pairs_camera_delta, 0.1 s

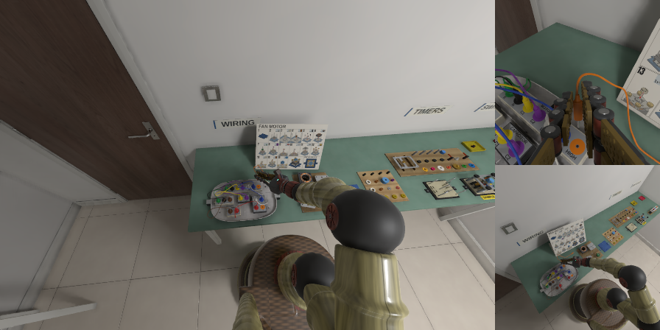R 62 60 914, -61 -22 76, 71 -59 40, 11. Base. Camera 935, 0 -56 -83

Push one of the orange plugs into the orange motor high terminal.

position x=-6 y=+17 z=+25 rotation rx=+2.1 ry=-1.5 rz=+0.9 grip=-2 | base forward=+0 left=+0 turn_left=+0.0
